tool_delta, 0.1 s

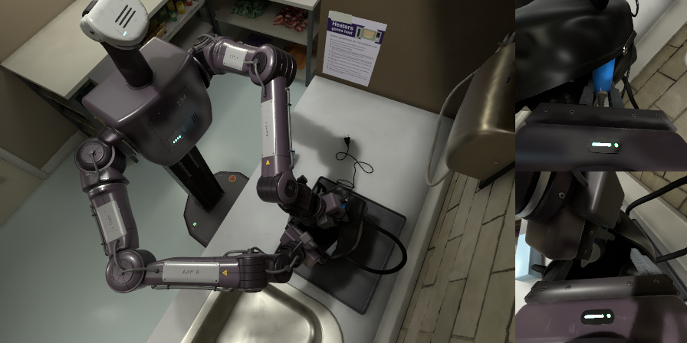R 81 844 218, 60 54 58, 69 0 -72, 110. L 140 829 242, 60 80 -6, 79 -58 22, 23. Base. Camera 1907, -11 89 45, 99 12 0

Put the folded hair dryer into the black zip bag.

R500500500500500500501 L500500499500500500518 B500500500
